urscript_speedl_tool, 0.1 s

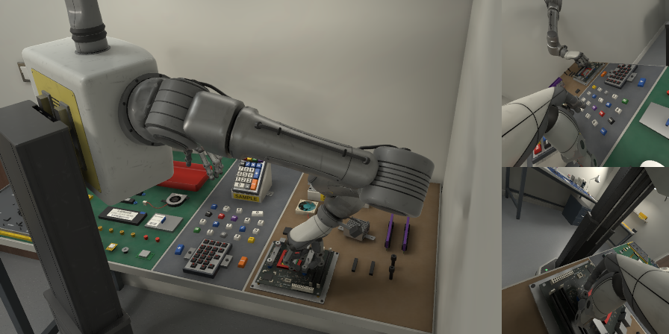R 78 844 907, -2 100 1, -99 -2 -11, 10, tips 17 32 123, 18 69 124, 7 47 80, -11 44 71. L -214 747 1273, 0 100 0, -76 0 65, 104, tips 9 10 133, 25 -112 135, 7 -113 135, -11 -113 131. Base. Camera 880, -4 51 86, 100 7 0

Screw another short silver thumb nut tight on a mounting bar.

speedl(in_tool([-0.003, -0.003, 0.000, -0.02, 0.00, -0.69]), a=5) # right
rq_move(232) # right
set_thumb([0.000, 0.000, 0.000]) # right
set_index([0.000, 0.000, 0.000]) # right
set_middle([0.000, 0.000, 0.000]) # right
set_ring([0.000, 0.000, 0.000]) # right
speedl(in_tool([-0.003, 0.005, 0.001, 0.00, 0.00, 0.00]), a=5) # left
rq_move(0) # left
set_thumb([0.000, 0.000, 0.000]) # left
set_index([0.000, 0.000, 0.000]) # left
set_middle([0.000, 0.000, 0.000]) # left
set_ring([0.000, 0.000, 0.000]) # left
set_base([0.000, 0.000, 0.00])
